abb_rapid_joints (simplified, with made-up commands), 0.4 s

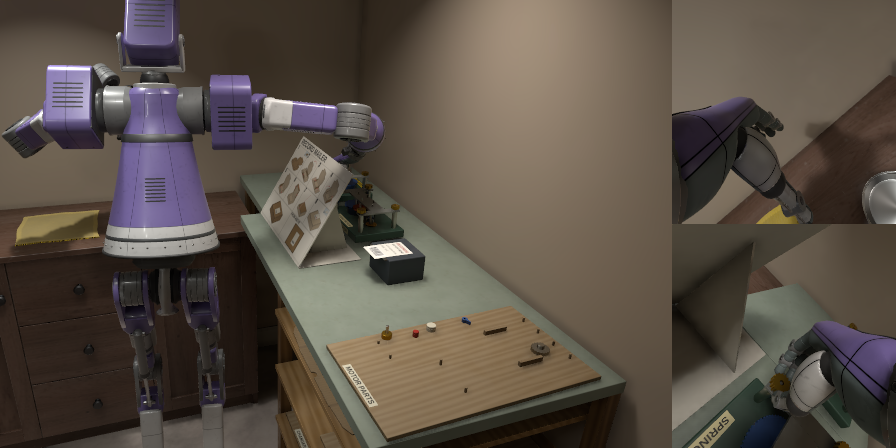R joints 104 111 -111 94 124 -48 -65, 276 -534 109, 0 0 -100, 87 49 0, 19, tips 14 31 123, 24 66 125, 6 64 124, -10 43 56. L joints 68 42 -40 117 44 -99 48, 495 175 245, 0 0 -100, -100 0 0, 96, tips 15 12 123, 21 -106 124, 4 -106 125, -13 -107 122. Torso joints 514. Base. Camera -1440 -176 725, 90 -19 -39, -19 -98 4
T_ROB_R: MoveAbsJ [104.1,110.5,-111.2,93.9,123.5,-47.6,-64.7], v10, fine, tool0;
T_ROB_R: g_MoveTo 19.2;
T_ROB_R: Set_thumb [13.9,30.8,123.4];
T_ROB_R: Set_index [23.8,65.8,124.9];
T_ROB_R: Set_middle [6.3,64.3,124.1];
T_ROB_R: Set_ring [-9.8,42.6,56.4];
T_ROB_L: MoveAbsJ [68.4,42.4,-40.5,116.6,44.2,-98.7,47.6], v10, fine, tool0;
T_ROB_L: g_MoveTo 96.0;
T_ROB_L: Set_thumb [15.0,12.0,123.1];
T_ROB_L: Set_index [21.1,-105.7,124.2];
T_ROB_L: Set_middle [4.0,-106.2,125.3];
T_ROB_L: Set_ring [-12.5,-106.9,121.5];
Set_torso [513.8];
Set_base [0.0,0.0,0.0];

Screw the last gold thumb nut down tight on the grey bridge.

T_ROB_R: MoveAbsJ [107.8,101.4,-114.5,80.4,132.0,-67.2,-93.5], v150, fine, tool0;
T_ROB_R: g_MoveTo 22.2;
T_ROB_R: Set_thumb [14.8,29.4,123.5];
T_ROB_R: Set_index [23.7,67.8,125.0];
T_ROB_R: Set_middle [6.3,65.8,124.2];
T_ROB_R: Set_ring [-9.8,41.8,57.6];
